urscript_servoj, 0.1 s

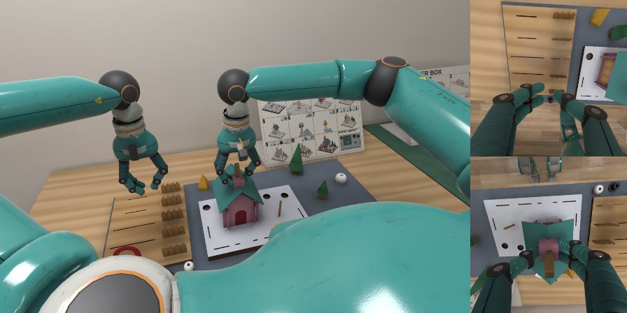R joints 105 30 -76 90 99 -89 -8, 426 41 1006, 0 0 -100, 0 100 0, 23, tips 0 -20 145, 12 20 146, -12 20 147. L joints 106 78 -90 109 -74 81 -38, 435 260 1021, 0 0 -100, 0 -100 0, 13, tips 0 15 145, 12 -14 147, -12 -14 147. Torso joints 478. Base. Camera -69 156 1429, 80 -18 -58, -24 -97 -3
servoj([1.8393, 0.5201, -1.3262, 1.5655, 1.7198, -1.5498, -0.1406]) # right
rq_move(209) # right
set_thumb([0.000, -0.020, 0.145]) # right
set_index([0.012, 0.020, 0.146]) # right
set_middle([-0.012, 0.020, 0.147]) # right
servoj([1.8524, 1.3553, -1.5676, 1.9104, -1.2941, 1.4211, -0.6719]) # left
rq_move(229) # left
set_thumb([0.000, 0.015, 0.145]) # left
set_index([0.012, -0.014, 0.147]) # left
set_middle([-0.012, -0.014, 0.147]) # left
set_torso([0.478])
set_base([0.000, 0.000, 0.0000])

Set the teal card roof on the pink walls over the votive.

servoj([1.8399, 0.5181, -1.3263, 1.5629, 1.7206, -1.5506, -0.1342]) # right
rq_move(240) # right
set_thumb([0.000, -0.003, 0.139]) # right
set_index([0.012, 0.009, 0.143]) # right
set_middle([-0.012, 0.007, 0.142]) # right
set_thumb([0.000, 0.016, 0.145]) # left
set_index([0.012, -0.015, 0.147]) # left
